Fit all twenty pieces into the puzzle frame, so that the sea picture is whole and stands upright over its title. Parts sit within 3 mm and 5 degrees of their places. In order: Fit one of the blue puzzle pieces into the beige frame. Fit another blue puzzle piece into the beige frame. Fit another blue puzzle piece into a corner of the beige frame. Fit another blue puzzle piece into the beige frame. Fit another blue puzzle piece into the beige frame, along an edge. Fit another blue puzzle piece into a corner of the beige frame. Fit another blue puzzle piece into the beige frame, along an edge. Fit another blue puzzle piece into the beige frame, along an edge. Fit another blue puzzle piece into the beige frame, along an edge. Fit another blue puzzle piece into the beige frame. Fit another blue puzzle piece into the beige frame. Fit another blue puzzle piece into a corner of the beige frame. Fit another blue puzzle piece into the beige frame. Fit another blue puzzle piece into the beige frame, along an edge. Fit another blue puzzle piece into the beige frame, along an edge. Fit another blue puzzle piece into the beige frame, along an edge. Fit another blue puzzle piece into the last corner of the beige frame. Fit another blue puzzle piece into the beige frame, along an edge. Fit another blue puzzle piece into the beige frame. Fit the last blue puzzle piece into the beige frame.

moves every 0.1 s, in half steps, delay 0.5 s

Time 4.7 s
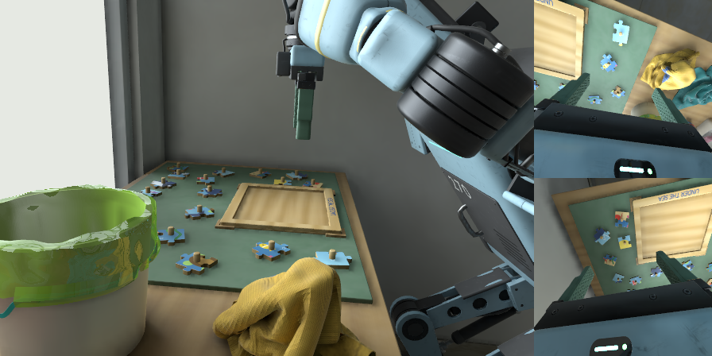C515 R526515542500600500497500400110e596472574 L515523412501600500496500400110e550502352

hold
B502501504
B506503516
B512506531
B517509546
B522512558
B525514567
B526515571
B526515572
B525514568
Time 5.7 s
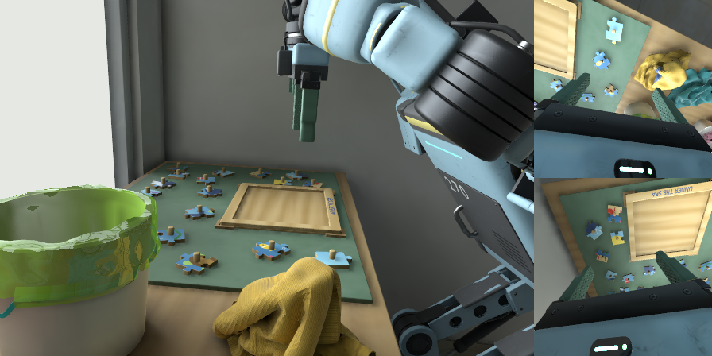C515 R518515533500600500503500400110e588472571 L515523403501600500503500400110e552502347

B523512562
B520510553
B514508539
B509505524
B503502510
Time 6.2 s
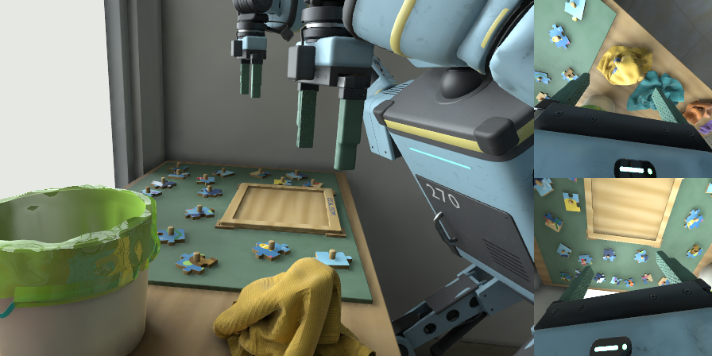C515 R488515491500600501528500404110e549472546 L519523363501600500528500404110e568502320

hold
hold
hold
hold
hold
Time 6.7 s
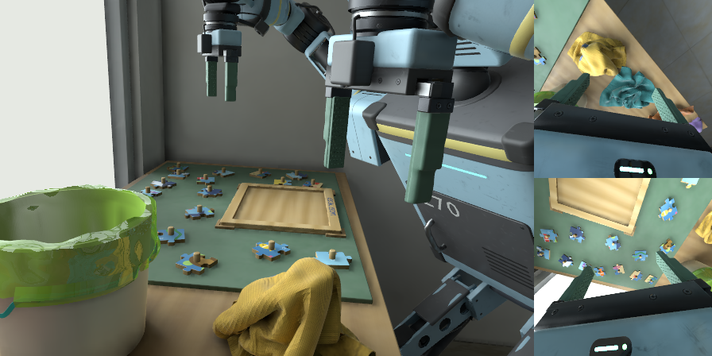C515 R477515462500600501543501409110e525472523 L526523341501600501542500409110e583503304

R499498503
R496496508498502501500
R493494515499504503500
R490492525497506503500
R487488535495508504500e515504522
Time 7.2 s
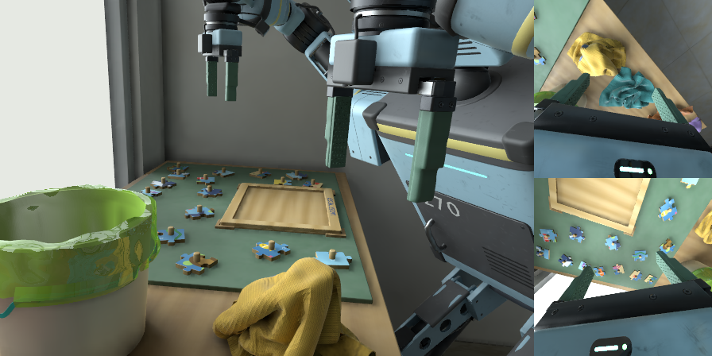C515 R477515462500600500542500409110e525472523 L526523341501600500542500409110e584502303

R484486542493512505500e518504525
R482486549494514507500e519508529
R481486558494514507500e521512535
R482486566492514507500e523516539
R481486571489516506500e523520540
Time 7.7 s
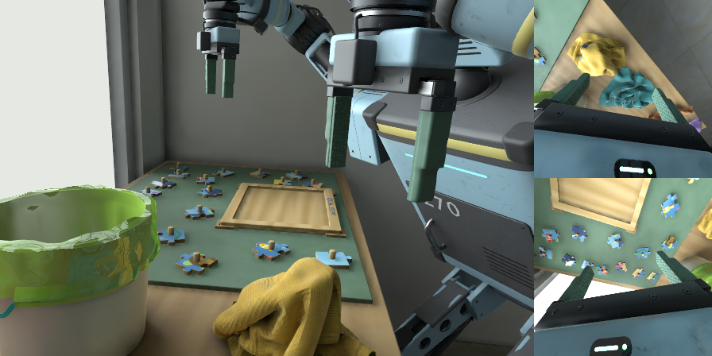C515 R475513466498600498539499408110e526473525 L526523341501600500542500409110e584502303

R482490579489518506500e525524544
R482494585488518507500e525528546
R483500587488518507500e525536546
R484508589487520505500e523542545
R485516591484520504500e523546545
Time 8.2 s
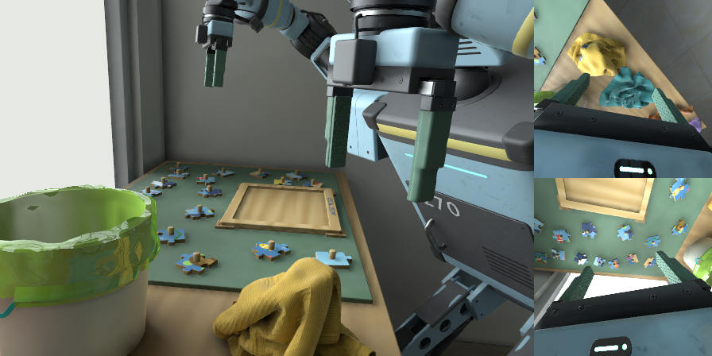C515 R470509482492599492527494404110e531475533 L526523341501600500542500409110e584502303

R486524590484518504500e520550544
R487532586484516502500e515558539
R488540577483514500500e511562534
R485552569483514500500e505564530
R484560559482512498500e499568526
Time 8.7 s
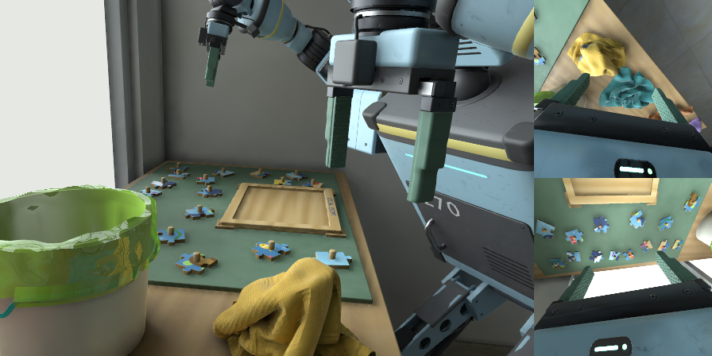C515 R465509505484597482510483402110e537484546 L526523341501600500542500409110e584503303

R480566550484508497500
R476570534484506497500
R475574518485504495500e481570505
R471572502487500494500e471566496
R465572487487496494500e464564488
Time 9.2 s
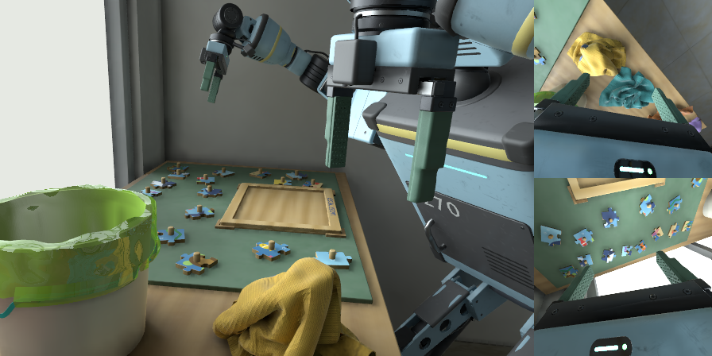C515 R461520527479593468497467406110e541500556 L526523341501600500542500409110e584503303

R462570473490494495500e460560483
R459562460492492496500e452556475
R459552447495490498500e453542470
R457542435497488497500e446528462
R457534430499486498500e444522457
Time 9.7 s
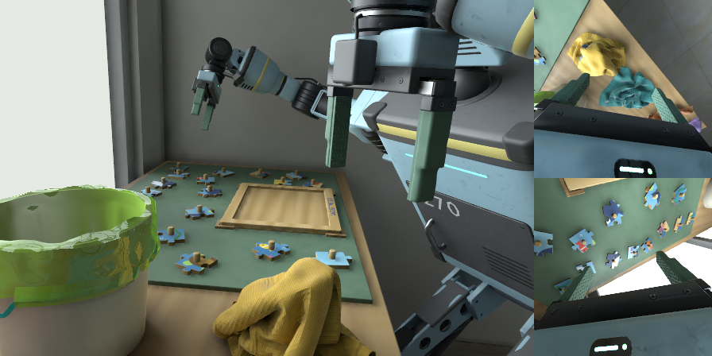C515 R454539533482588456492454412110e536519559 L526523341501600500542500409110e584502303

R459526428502486499500e445514454
R461522429506486498500e448506451
R465518438509490497500e450494452
R469518452515494494500e457488454
R474516465517496494500e463482458
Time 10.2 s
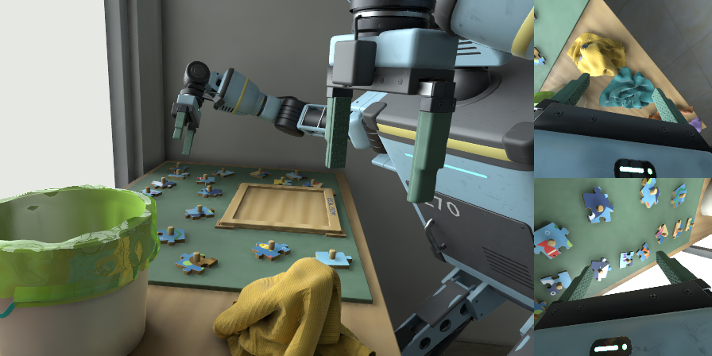C515 R444554520490585449498448414110e523532551 L526523341501600500542500409110e584503303

R478512476519498493500e468480460
R482506485521500494500e472478464
R483498487521502494500e476474464
R483492494520502497500e479472467
R484488497521502499500e480470469
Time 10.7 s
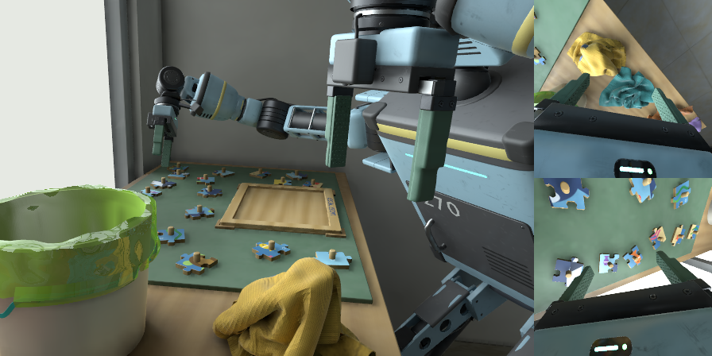C515 R434560503498590456505456410110e509533538 L526523341501600500542500409110e584502303

R485484499521502499500e487468471
R486480503519504499500e488470473
R487478505517504500500e490474474
R489478506518504502500e492474479
R492478507516504503500e494476485
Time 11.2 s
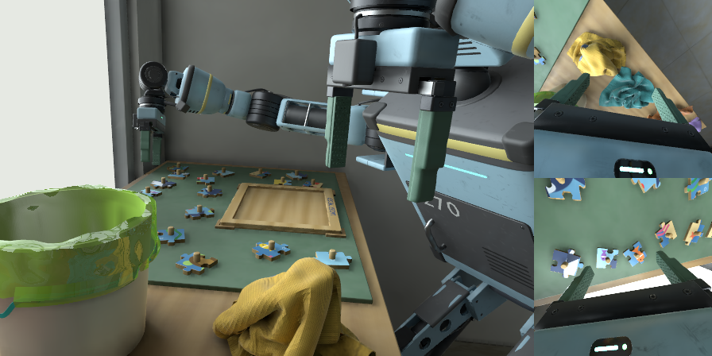C515 R429560500503596473503473404110e502526527 L526523341501600500542500409110e584502303

R493478509513504501500e495478487
R493480509511504502500e497482486
R494480507510502503500e495480487
R496484506509502501500
R498488505
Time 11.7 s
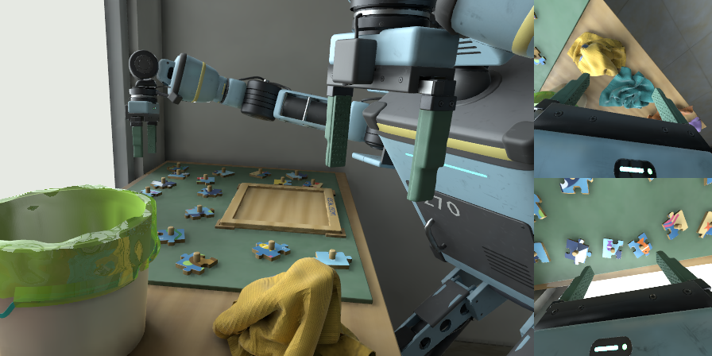C515 R426555501502599490500490401110e499519520 L526523341501600500542500409110e584502303

R499492503503502501500
hold
hold
R500502500500500500460
R500512500500500500460
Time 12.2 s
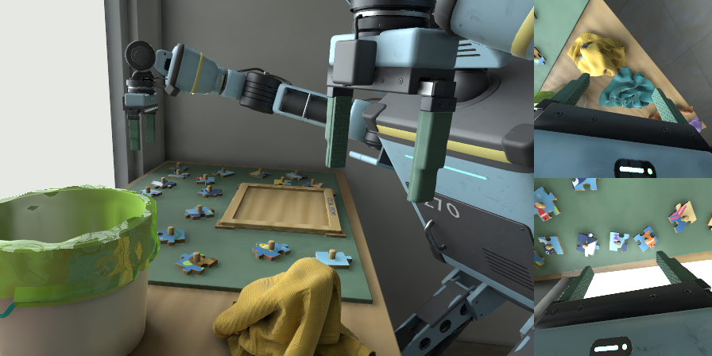C515 R424550503500600499497499400110e498513517 L526523341501600500542500409110e583503303

R500526500500500500460
R500550500500500500460
R500570500500498500460
R499578503502498499473
R498574501
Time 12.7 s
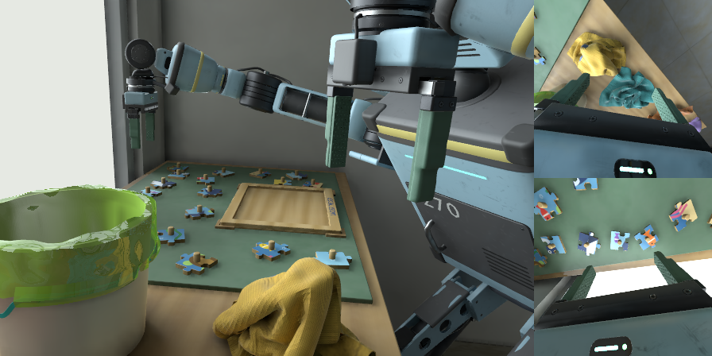C515 R424550503500600500496500400096e498513516 L526523341501600500542500409110e583503304

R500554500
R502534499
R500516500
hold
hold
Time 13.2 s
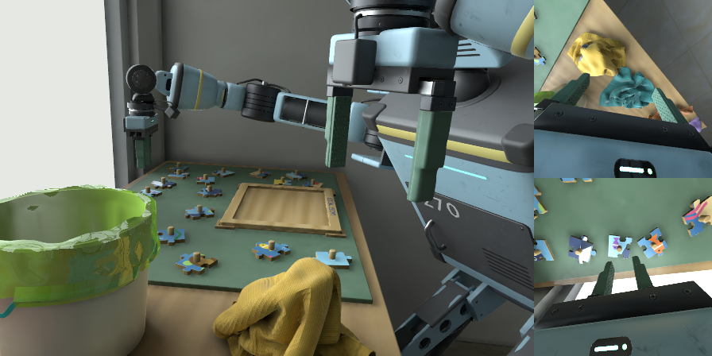C515 R424565503500600501497501400033e498520520 L526523341501600500542500409110e583503303

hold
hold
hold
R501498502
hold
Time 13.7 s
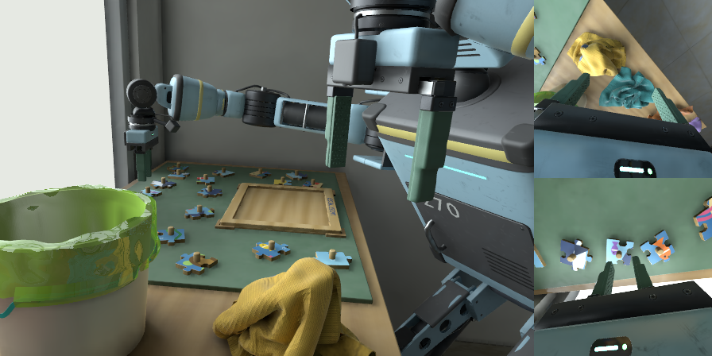C515 R424572504500600501497501400033e499524522 L526523341501600500542500409110e583503303

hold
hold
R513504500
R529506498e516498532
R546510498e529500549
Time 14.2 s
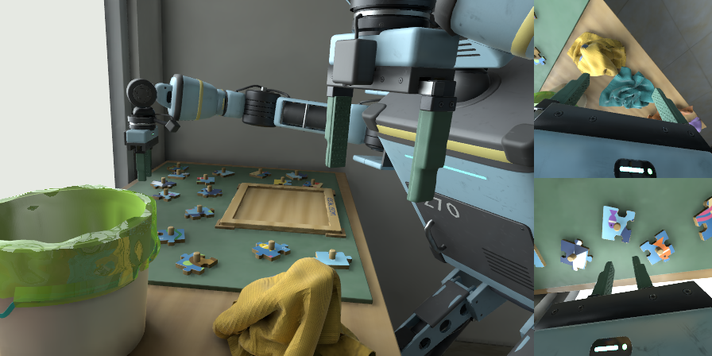C515 R424572504500600501497501400033e499524522 L526523341501600500542500409110e583503303

R556510496
R552514496
R535514498497500499500
R518524498
R506534498
R500530500
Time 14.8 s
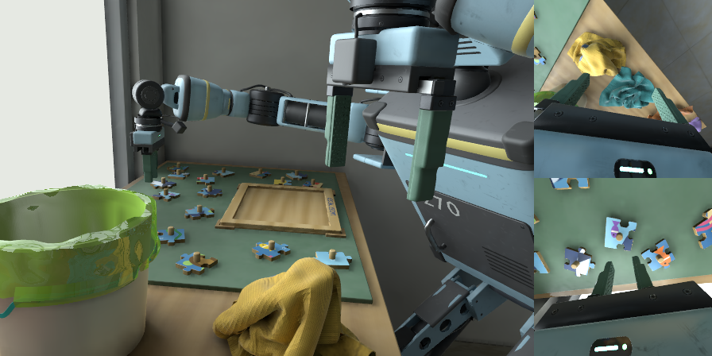C515 R430573503500600501497501400033e502524528 L526523341501600500542500409110e584502303

R498518501500500500467
R500508500
hold
hold
hold
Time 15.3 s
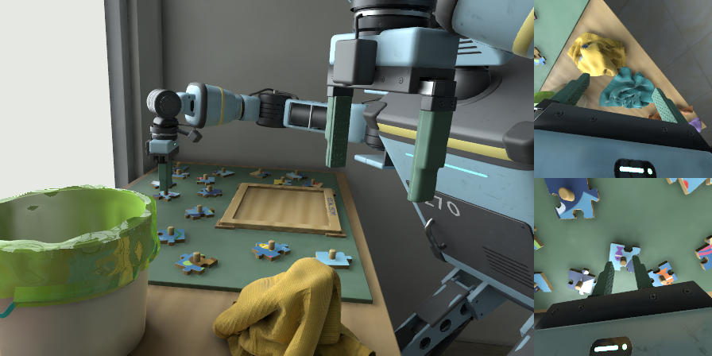C515 R438579503500600500497500400033e507526536 L526523341501600500542500409110e584502303

hold
R500494500
R500472500
R502450499
R510448498500492500500
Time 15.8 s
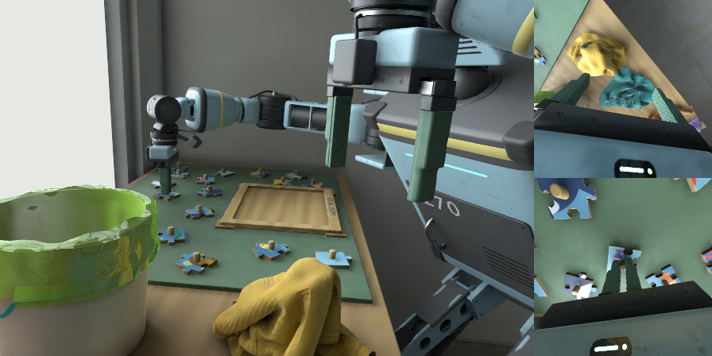C515 R438581503500600500497500400010e507527536 L526523341501600500542500409110e584502303

R522460496500478500500
R547478493500452500500
R572492488502430499500e537496542
R591500486501412497500
R600500482499402498500
R606502482499396498500
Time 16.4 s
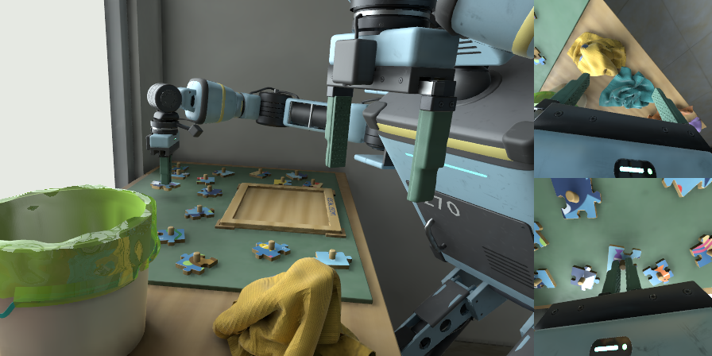C515 R439573503500600500499500400010e508525536 L526523341501600500542500409110e584502303

R606502482501396497500
R606502482501396497500
R604502481501398497500
R594502483499406498500
R580502485499420498500
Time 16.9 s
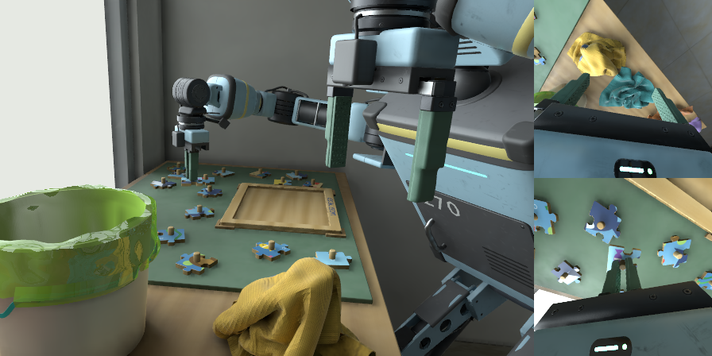C515 R458570499500600500561500421010e518525547 L526523341501600500542500409110e584502303

R556506490499446498500
R530510495500470500500
R512512498500486500500
R504512499
hold
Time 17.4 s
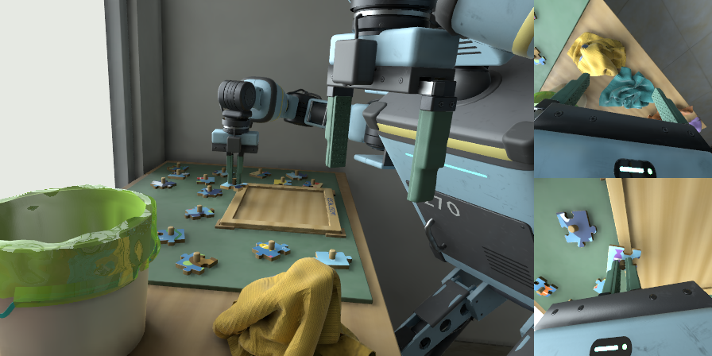C515 R486570495500600501600500503010e530527556 L526523341501600500542500409110e584502303

hold
hold
R504504500499502498500
R508510499499504498500
R506516500
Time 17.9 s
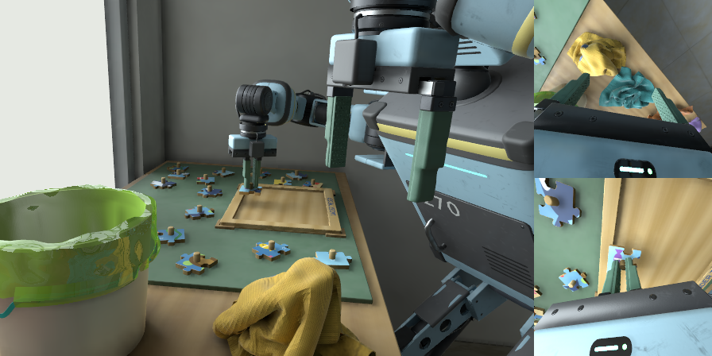C515 R494572493500600500595500531010e534527558 L526523341501600500542500409110e584502303

R502518499
R500520500
R500520500
R500518500
R500512500
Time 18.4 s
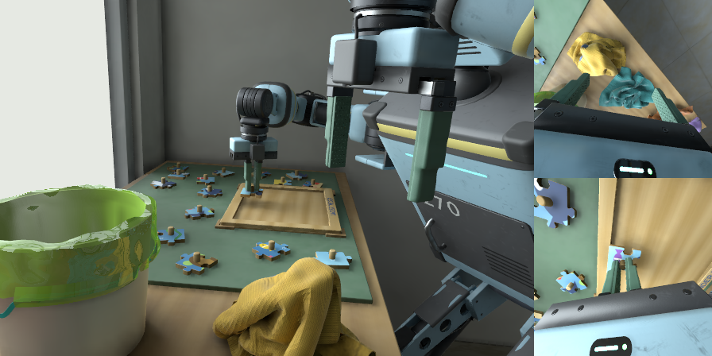C515 R495574493501600500596499529010e534527558 L526523341501600500542500409110e584502303

R500506500
hold
hold
R500500500500500500522
hold
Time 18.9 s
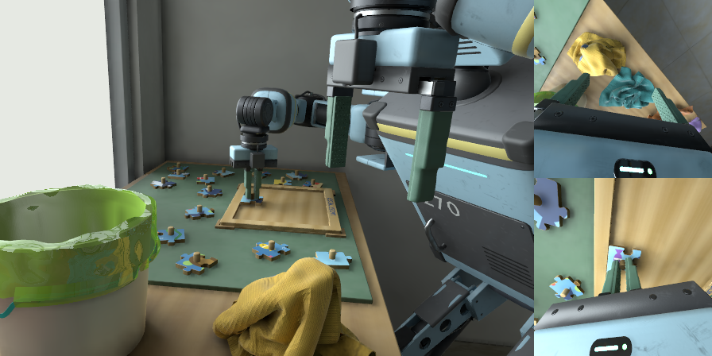C515 R495579493501600500596499529010e534528558 L526523341501600500542500409110e584502303

hold
hold
R500498500
R500482500
R498464501
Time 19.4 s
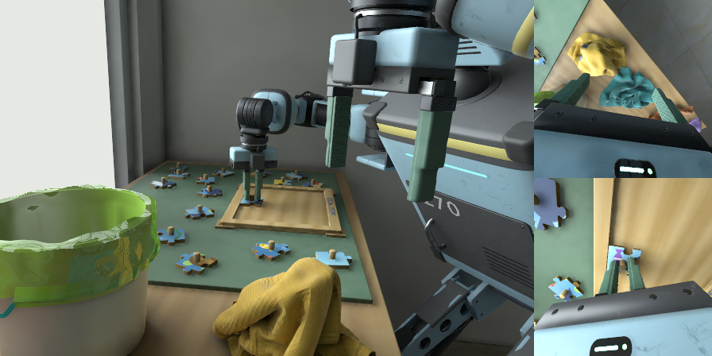C515 R495579493501600500596499529025e535528558 L526523341501600500542500409110e584502303

R493462505500492500500
R481472513504482500500
R461484527510462505500
R441494541514442508500
R426498553515428512500
R419498558514420514500
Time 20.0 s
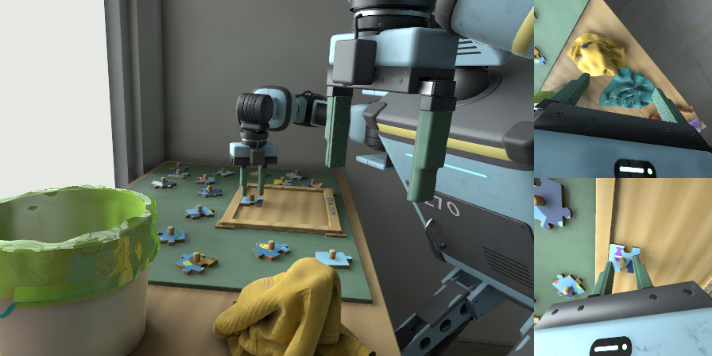C515 R495575493501600500596499529032e534527558 L526523341501600500542500409110e584502303

R420498555513422517500
R428500548511430517500
R449500534507450512500
R470500522505470507500
R486498509502486506500
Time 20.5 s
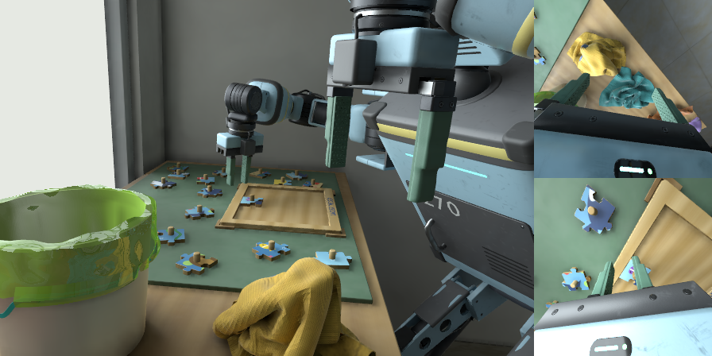C515 R483571502493600508576500565032e533527558 L526523341501600500542500409110e584502303

hold
R500500500
hold
hold
hold
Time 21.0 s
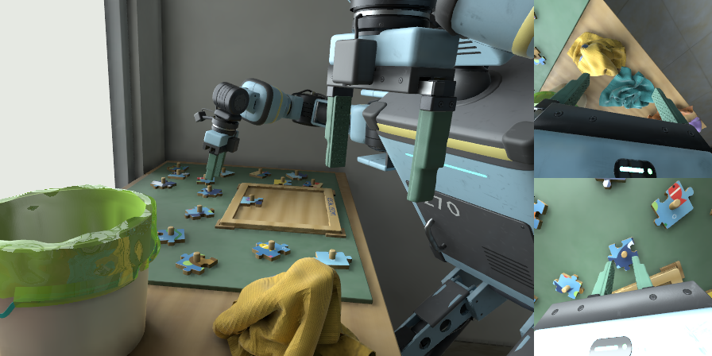C515 R467571512478597508531499595032e535527559 L526523341501600500542500409110e584502303

R499512503
R497526503
R495536504
R495536504
R495528504
R496518501500500500467
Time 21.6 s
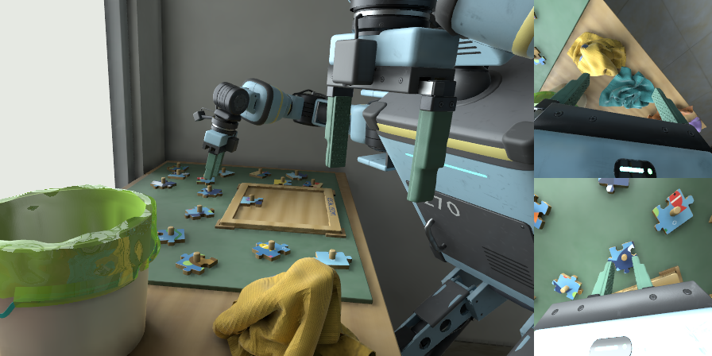C515 R466571513476597507529500596032e536527559 L526523341501600500542500409110e584502303

hold
hold
R500500500
R500496500
R500474500
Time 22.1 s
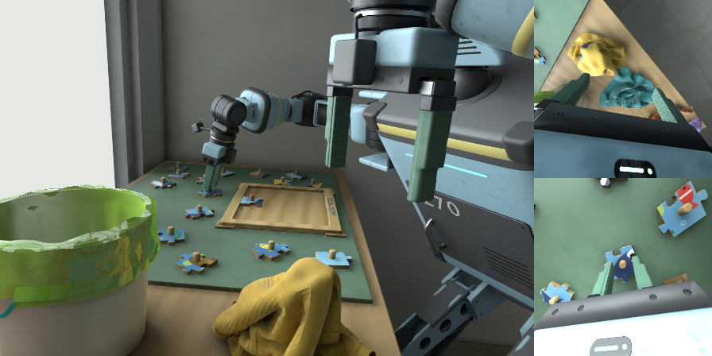C515 R465580514477597507529500596032e536527559 L526523341501600500542500409110e584502303

R500450500500502500500
R506448498500510500500
R511460496500522500500
R522478490500546500500
R534492483499568498500
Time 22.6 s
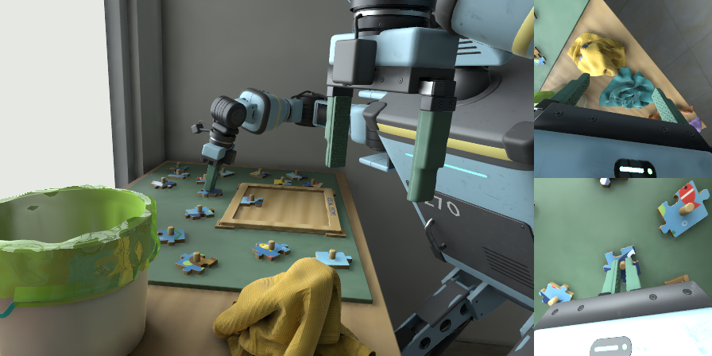C515 R465579514477597508529500596010e536527559 L526523341501600500542500409110e584502303

R542500480500584500500
R547500478500594500500
R549502478500600500500
R550500475499602498500
R552500474499602498500e476498487
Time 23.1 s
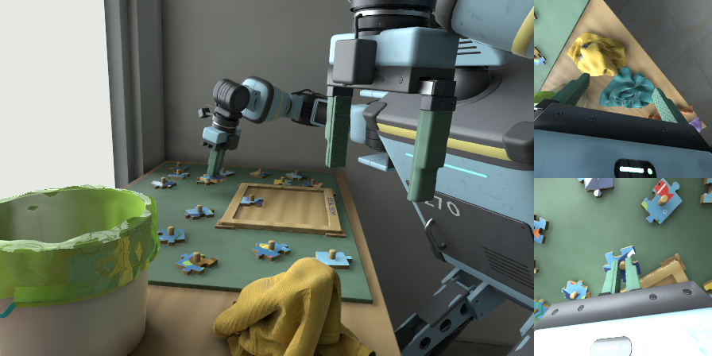C515 R469569512479597513553500585010e535527559 L526523341501600500542500409110e584502303

R552500474500602500500e481496490
R550500475500602500500e489498493
R550502475498604501500e496502500
R550500473498602501500e504500505
R552500472497602499500e512498508
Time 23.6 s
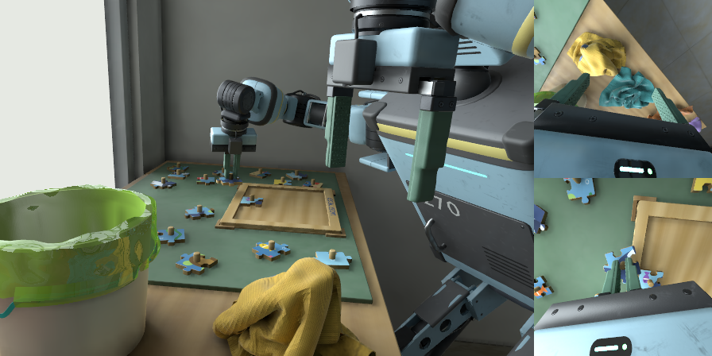C515 R482569506497597524599500513010e528527555 L526523341501600500542500409110e584502303

R550500473497602499500
R550502473500602500500
R544502475500594500500
R539500477498580501500
R526504484497556499500
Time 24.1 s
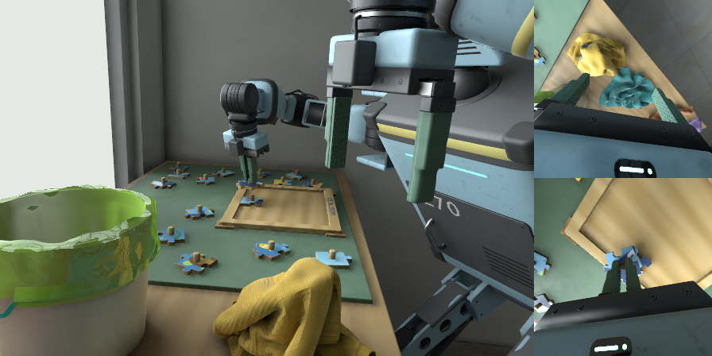C515 R495569499517597517569501427010e526527554 L526523341501600500542500409110e584503303

R514510493499532498500
R505512496500514500500
R502512499
hold
R500502500
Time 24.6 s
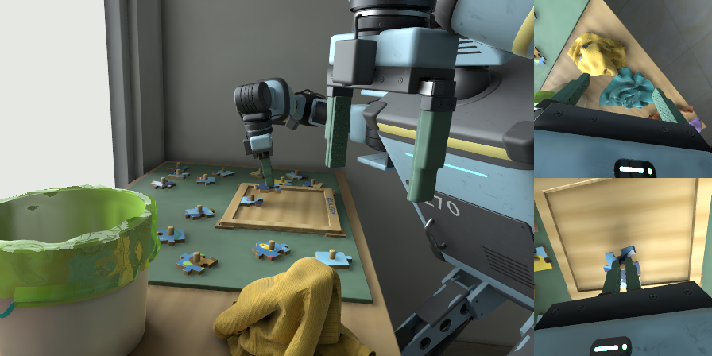C515 R507569493524597498492500400010e533527558 L526523341501600500542500409110e584502303

hold
hold
R502504499499502498500
R506510498
R504516499499502498500
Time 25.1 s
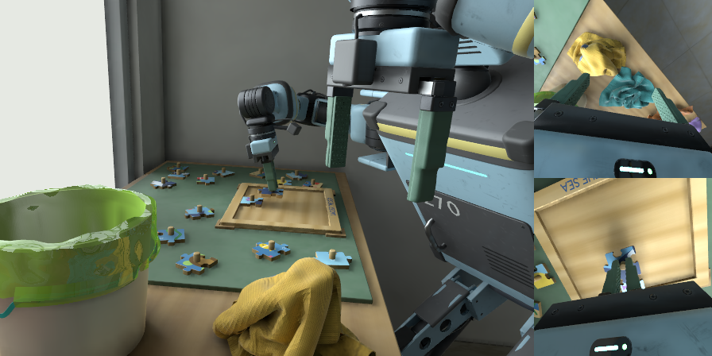C515 R508572492524597496483500402010e536527559 L526523341501600500542500409110e584502303

R502518499
R500520500
R500522500
R500518500
R500512500
R499506498
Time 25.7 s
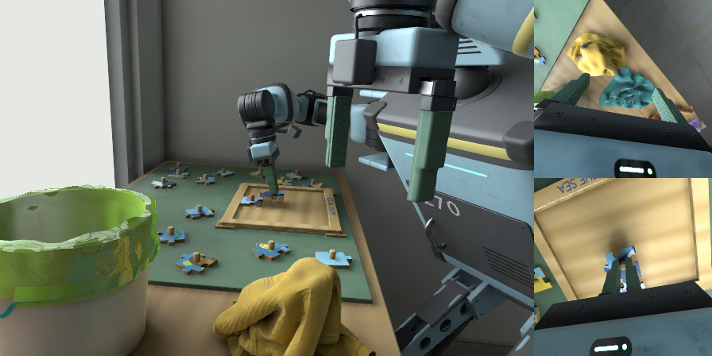C515 R509574491525597495481500402010e536527559 L526523341501600500542500409110e584502303

hold
R500502500
hold
R500502500500500500522
hold
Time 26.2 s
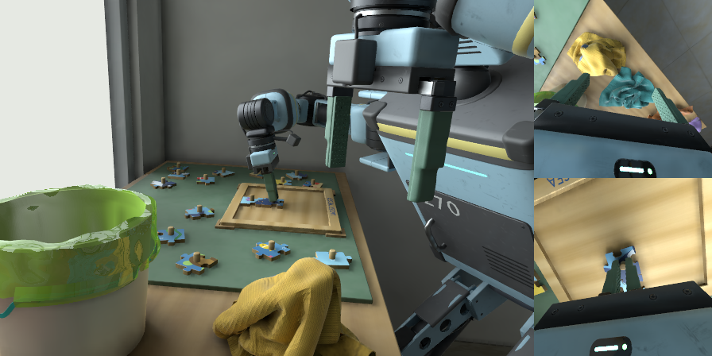C515 R509579492525597495481500402010e536527559 L526523341501600500542500409110e584502303

hold
hold
R500496500
R500480500
R499464503500498500500
R493464511500490500500
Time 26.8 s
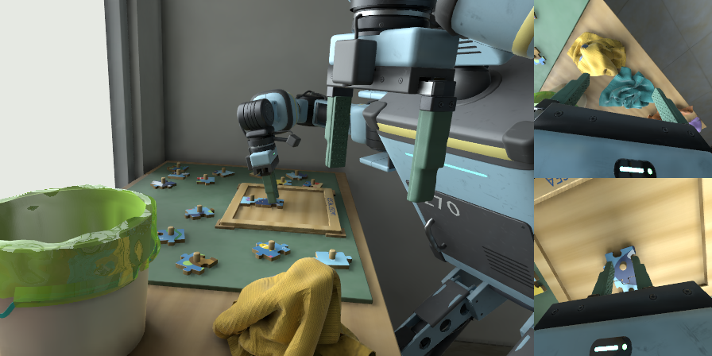C515 R509579491525597495481500402032e536527559 L526523341501600500542500409110e584502303

R488472526501478502500
R473486553500456506500e514502508
R459496579499434509500e521504511
R454500589499424509500e531502514
R452500590499422509500e531502514
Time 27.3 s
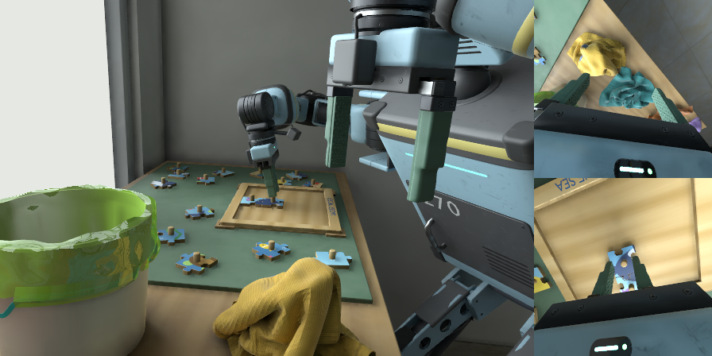C515 R509574492525597495483500401032e536527559 L526523341501600500542500409110e584502303

R453500592498420507500e533504514
R453500592496420508500
R451502593495420508500
R450502591494420507500
R452502588494422507500
